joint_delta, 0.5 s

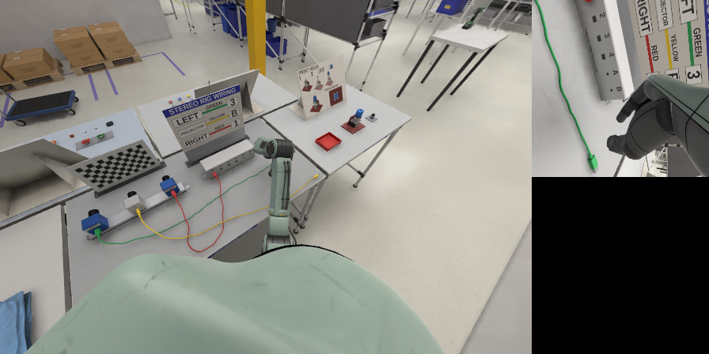R joints -30 21 105 19 -80 -68, 609 369 100, 57 3 -82, -2 100 2, 15, tips 20 33 149, 20 80 150, 8 53 89, -13 48 79. Torso joints 657. Base. Head 34 54. Camera 91 40 748, 49 32 -81, 55 -83 0

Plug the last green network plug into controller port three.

R508525431378568613501t500499500i500500500m500500500r500500500
